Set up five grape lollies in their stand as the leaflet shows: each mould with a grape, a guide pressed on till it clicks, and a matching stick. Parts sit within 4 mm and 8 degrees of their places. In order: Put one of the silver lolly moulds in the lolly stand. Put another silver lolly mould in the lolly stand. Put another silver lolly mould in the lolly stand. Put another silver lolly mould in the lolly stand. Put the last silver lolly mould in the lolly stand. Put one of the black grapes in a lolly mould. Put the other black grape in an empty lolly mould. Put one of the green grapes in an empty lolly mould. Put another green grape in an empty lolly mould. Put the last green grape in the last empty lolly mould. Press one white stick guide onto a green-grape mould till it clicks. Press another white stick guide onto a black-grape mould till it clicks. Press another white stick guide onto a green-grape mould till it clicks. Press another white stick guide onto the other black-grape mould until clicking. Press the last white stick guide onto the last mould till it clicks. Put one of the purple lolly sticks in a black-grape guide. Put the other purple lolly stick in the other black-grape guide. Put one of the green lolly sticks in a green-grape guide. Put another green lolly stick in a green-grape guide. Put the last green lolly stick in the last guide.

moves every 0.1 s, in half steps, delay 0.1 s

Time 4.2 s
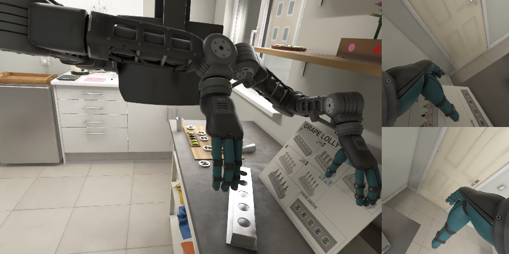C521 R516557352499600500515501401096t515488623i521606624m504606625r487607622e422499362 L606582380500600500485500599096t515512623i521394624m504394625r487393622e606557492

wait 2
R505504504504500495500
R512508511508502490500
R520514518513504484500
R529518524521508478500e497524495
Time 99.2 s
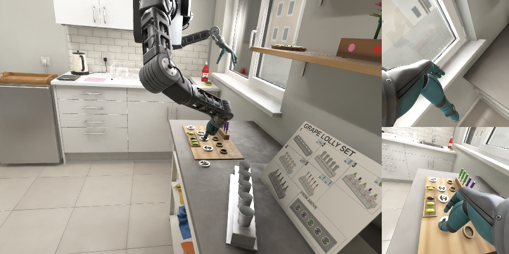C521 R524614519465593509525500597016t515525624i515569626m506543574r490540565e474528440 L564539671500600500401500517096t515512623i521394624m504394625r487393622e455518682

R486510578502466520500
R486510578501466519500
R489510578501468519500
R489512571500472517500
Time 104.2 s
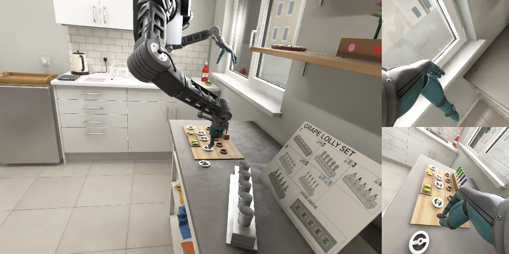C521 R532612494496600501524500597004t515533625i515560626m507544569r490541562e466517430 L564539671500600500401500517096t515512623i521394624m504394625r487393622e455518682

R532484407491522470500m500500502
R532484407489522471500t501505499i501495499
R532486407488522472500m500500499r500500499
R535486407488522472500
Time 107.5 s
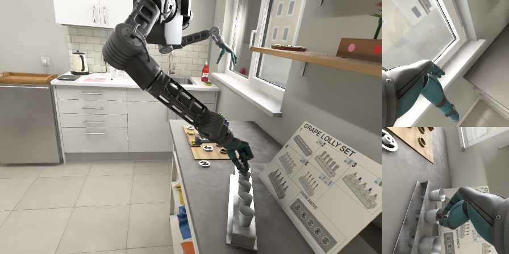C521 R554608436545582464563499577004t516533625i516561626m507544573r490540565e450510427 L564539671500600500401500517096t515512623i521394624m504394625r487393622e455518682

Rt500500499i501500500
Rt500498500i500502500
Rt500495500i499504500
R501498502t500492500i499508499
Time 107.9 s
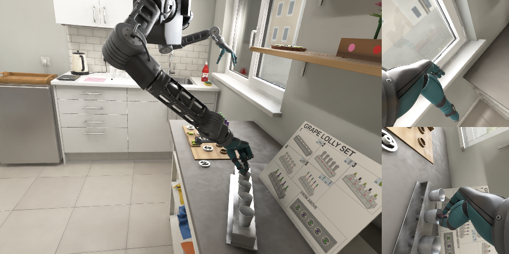C521 R554607436545582464563499577008t515531625i516563626m507544573r490540565e451509427 L564539671500600500401500517096t515512623i521394624m504394625r487393622e455518682

R501494502t500494500i499506499m500500501
R501480504r500500501
R497470510502498503500e533434470
R492472523506494508500i500499500
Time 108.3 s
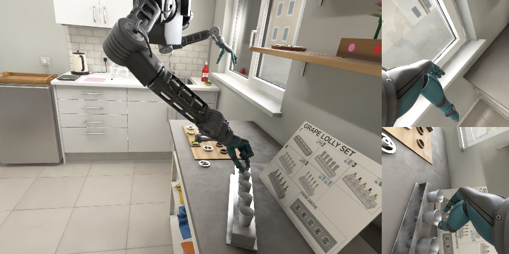C521 R554604437544582465563499578016t515525625i515569625m507544574r490540566e454502423 L564539671500600500401500517096t515512623i521394624m504394625r487393622e455518682

R486484539509490513500i500499500e517466486
R476502566513484518500
R475508579514480524500
R474512589517478527500
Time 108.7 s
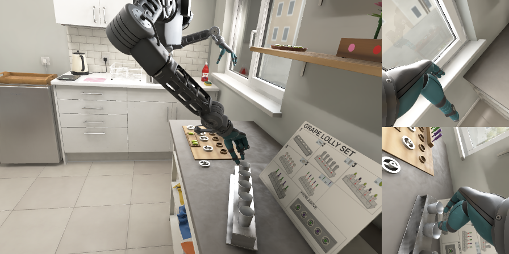C521 R550603447538589474556500583016t515525625i515568625m507544574r490540566e456498421 L564539671500600500401500517096t515512623i521394624m504394625r487393622e455518682

R476512590517478527500
R471512591515478528500
R473512590513478530500
R474512589512478528500
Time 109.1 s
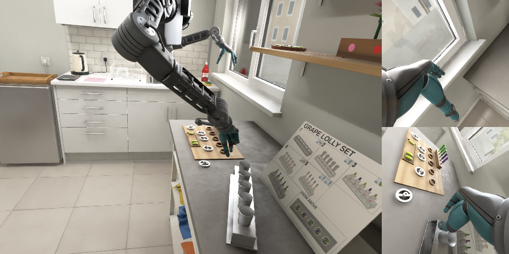C521 R544606466522597490542500591016t515525625i515568625m507544574r490540566e459502423 L564539671500600500401500517096t515512623i521394624m504394625r487393622e455518682

R474514592511478529500
R474514592510478532500
R476514590510478532500
R476514590509478530500
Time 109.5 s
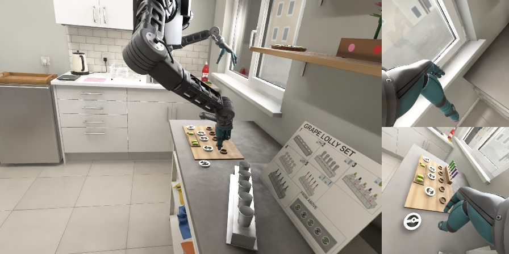C521 R537608486501600499527500596016t515525625i515568625m507544574r490540566e465511427 L564539671500600500401500517096t515512623i521394624m504394625r487393622e455518682

R474516592506478530500
R475514593505478531500
R474516592503478532500
R474516592503480532500
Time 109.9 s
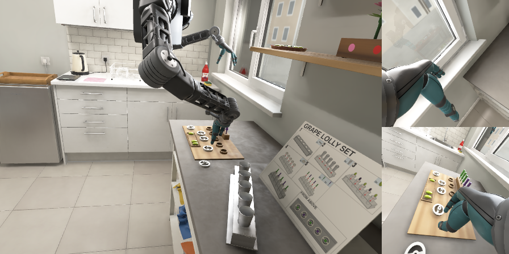C521 R531612506479598502511500599016t515525625i515568625m507544574r490540566e474523435 L564539671500600500401500517096t515512623i521394624m504394625r487393622e455518682

R475516593500480532500
R475516593500478532500
R475516593500478532500
R478518587498480528500
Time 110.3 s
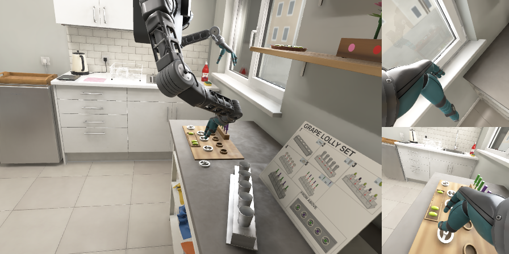C521 R524615527454589497493500600016t515525625i515568625m507544574r490540566e489535453 L564539671500600500401500517096t515512623i521394624m504394625r487393622e455518682

R480520575497482524500
R486524549497488517500
R491528526499494508500
R497520507
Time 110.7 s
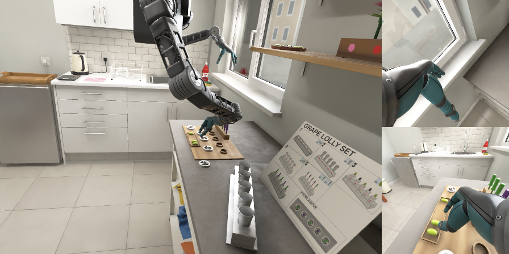C521 R520620538444582491484500599016t515525625i515568625m507544574r490540566e496540467 L564539671500600500401500517096t515512623i521394624m504394625r487393622e455518682

R500508503500500500500
hold
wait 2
R497506495t500505500i500496500
R491512491
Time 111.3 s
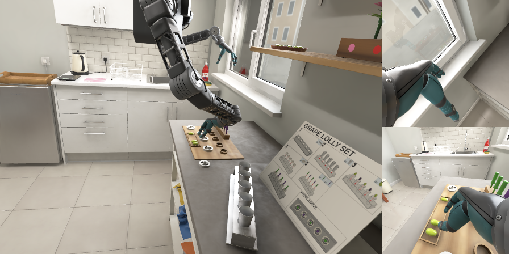C521 R520621539444582491484500599016t515525625i515568625m507544574r490540566e496540468 L564539671500600500401500517096t515512623i521394624m504394625r487393622e455518682

R485520489t500503499i500498499
R480528489t500506499i501495499m500500498r500500498
R477530492t500502500i500498500m499500500r500500501
R479528495t500504499i500496499m500500498r500500498
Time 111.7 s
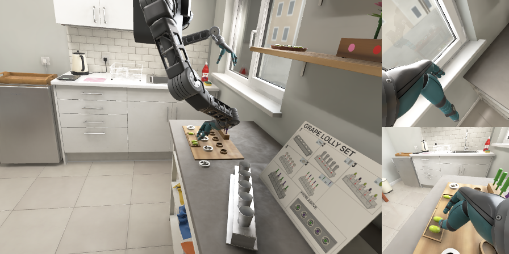C521 R517625537444582491484500599009t516530624i516564625m507544573r490540565e494541467 L564539671500600500401500517096t515512623i521394624m504394625r487393622e455518682

R486520498t500503499i500497499m500500497r500500497
R492514499t499497501i499502501m500500502r500500501
Rt499497501
Rt500502500i500499500m500500501r500500501
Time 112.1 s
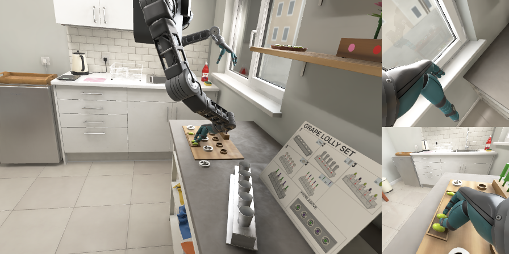C521 R514630536444582491484500599006t515532624i515563625m506544573r490540565e493542468 L564539671500600500401500517096t515512623i521394624m504394625r487393622e455518682

R500502500t500499500i500499500m500500497r500500497
Rm500500498r500500498
Rt499502500i500499500
Rt500505499i501497499m500500499r500501499
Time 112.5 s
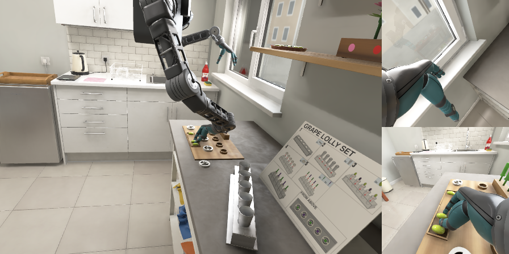C521 R514630536444582491484500599006t516532624i515562625m506544571r490540563e493542468 L564539671500600500401500517096t515512623i521394624m504394625r487393622e455518682

R497500500t500506499m500500497r500501498
Ri500496499r500501497
Rt500504499i500497499m500500497
Rt499502499
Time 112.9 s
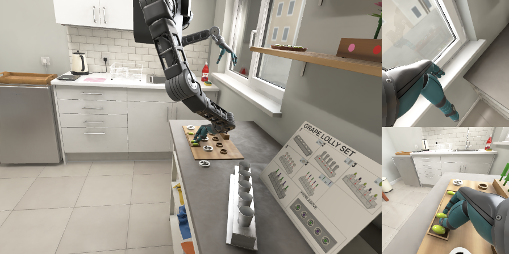C521 R514630536444582491484500599004t516534624i516561625m507544569r490541561e492542468 L564539671500600500401500517096t515512623i521394624m504394625r487393622e455518682

hold
hold
Ri500498500
R500498500
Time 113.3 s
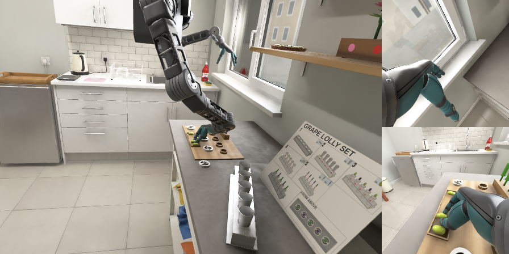C521 R514630536444582491484500599004t516533624i516561625m507544567r490541560e492542468 L564539671500600500401500517096t515512623i521394624m504394625r487393622e455518682

R500482500e504492485
R500464497500502500500t501503500m500500501
R502454489500506497500i500497499
R501458480501512494500
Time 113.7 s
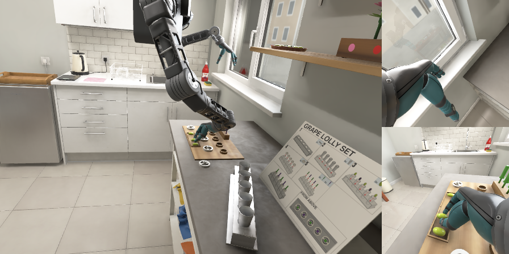C521 R514626536444582491484500599004t515534624i515562625m507544568r490541560e493541465 L564539671500600500401500517096t515512623i521394624m504394625r487393622e455518682

R503470466502520489500t500503499i500496499
R506482457501528484500t500504499
R508490448500532483500
R506492447499534481500
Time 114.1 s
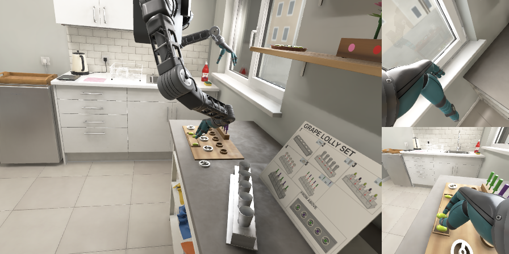C521 R515619530450586499498500600003t516534624i515561625m507544568r490541560e485537453 L564539671500600500401500517096t515512623i521394624m504394625r487393622e455518682

R508492445499534481500
R506492447497534482500
R506494447496534481500
R508494445495534482500
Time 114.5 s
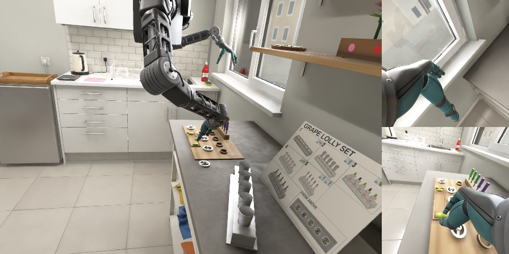C521 R517618519463592508523500597003t516534624i515561625m507544568r490541560e473530441 L564539671500600500401500517096t515512623i521394624m504394625r487393622e455518682

R507494444495534482500
R508492445492534481500
R507492444490532482500
R509492443490532482500
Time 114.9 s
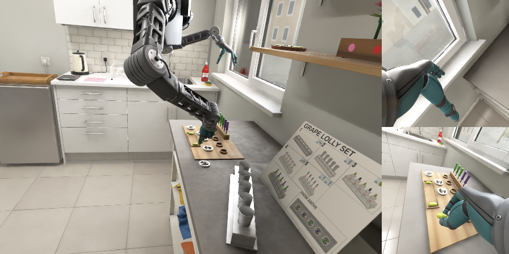C521 R520616506480597511549500587003t516534624i515561625m507544568r490541560e461519431 L564539671500600500401500517096t515512623i521394624m504394625r487393622e455518682

R510494441489534484500
R509494443490534485500
R511492443488534486500
R512492440485534486500
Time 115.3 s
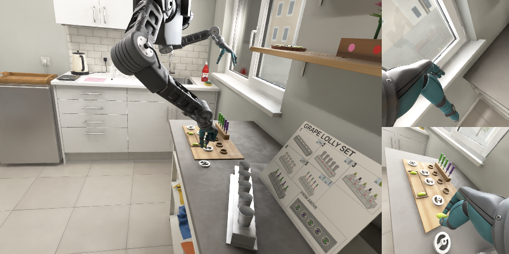C521 R522615495492599507566500575003t516534624i515561625m507544568r490541560e456513428 L564539671500600500401500517096t515512623i521394624m504394625r487393622e455518682

R512492440485534486500
R511494439485534489500
R512494438483534490500
R514492434483534490500
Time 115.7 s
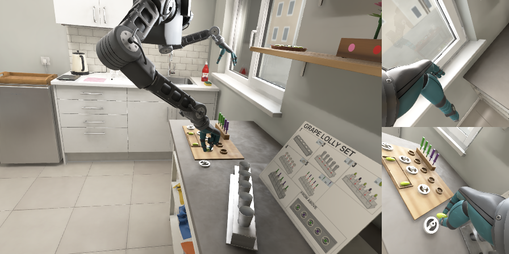C521 R525613480502600496584500554003t516534624i515561625m507544568r490541560e442512430 L564539671500600500401500517096t515512623i521394624m504394625r487393622e455518682

R513492432481534491500t501504499i501495499m500500499
R514492429481534491500t501505499r500500499
R515492428480536492500
R516492425479536495500m500500499
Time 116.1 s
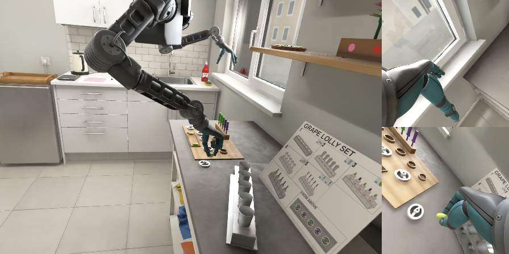C521 R528611467506599485594500535003t516534624i516561625m507544567r490541560e433515436 L564539671500600500401500517096t515512623i521394624m504394625r487393622e455518682

R516492422480534497500i500494498
R517492420480534497500
R519490416480534499500
R522490413480534499500
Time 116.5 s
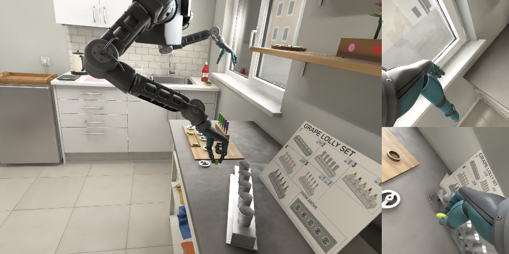C521 R532609448503595468600500507003t516534624i516560625m507544567r490541559e427524446 L564539671500600500401500517096t515512623i521394624m504394625r487393622e455518682

R524488405478534501500
R524488402480534502500
R527488396482532503500
R527488393483530504500
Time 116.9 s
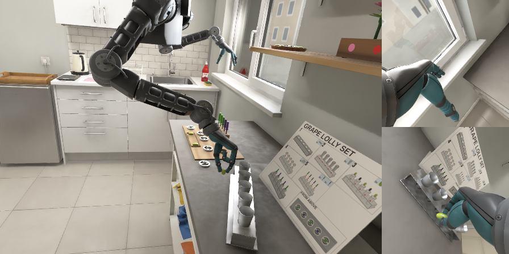C521 R536607427492589456598500483003t516534624i516560625m507544567r490541559e433531450 L564539671500600500401500517096t515512623i521394624m504394625r487393622e455518682

R526486391483528504500i500496499
R526486391486524505500i501495499
R526488391490518502500t501506499
R524490395491514501500
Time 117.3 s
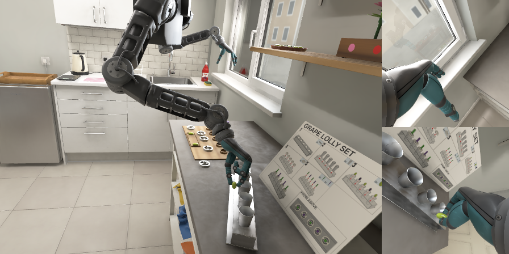C521 R541605407481585450594500466003t516534624i515561625m507544567r490541559e441534449 L564539671500600500401500517096t515512623i521394624m504394625r487393622e455518682

R520498413494510502500t500505499i500495499
R514508434497506502500t500504499i500497499
R508522463t500502499m500500501r500500501
R504530485i500498499m500500502r500500502
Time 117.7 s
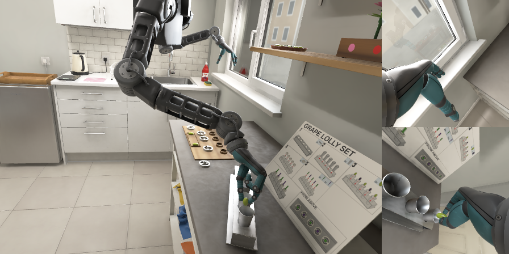C521 R545604387476582448591500458003t516535625i515561626m507544567r490541559e453535446 L564539671500600500401500517096t515512623i521394624m504394625r487393622e455518682

R502522499t500502499m500500503
Rm499500503r500500502
Rt500504499i501495499
Rm500500499r500499500
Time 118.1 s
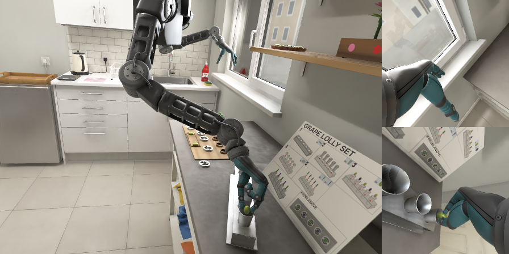C521 R545608386476582448591500458003t516534624i515562625m506544570r490541562e454535447 L564539671500600500401500517096t515512623i521394624m504394625r487393622e455518682

Rr500500499
hold
hold
Rt500502499i500498499
R500498500t500501500i500501500
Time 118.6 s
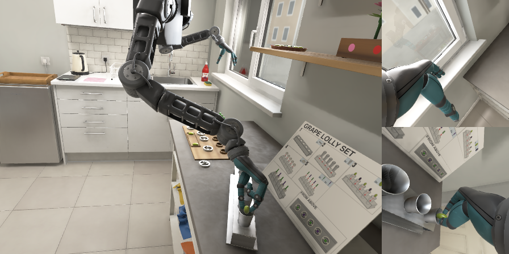C521 R545608386476582448591500458003t516534624i516561625m507544569r490541561e454535447 L564539671500600500401500517096t515512623i521394624m504394625r487393622e455518682

Rt500498500i500502500
Rt500496500i500504500
R499498498t500491500i500507500m500500502r500499502
R500494500t499493500i499505500r500499503
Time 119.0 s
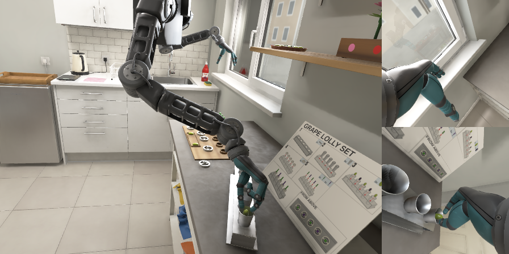C521 R545608386476582448591500458008t516531624i516564625m507544569r490541561e454535447 L564539671500600500401500517096t515512623i521394624m504394625r487393622e455518682

R500482503m500499503r500499504
R497470510500496500500m500500502
R491472529500490500500m500500502e466482487
R486484554500482500500m500500502e455482492
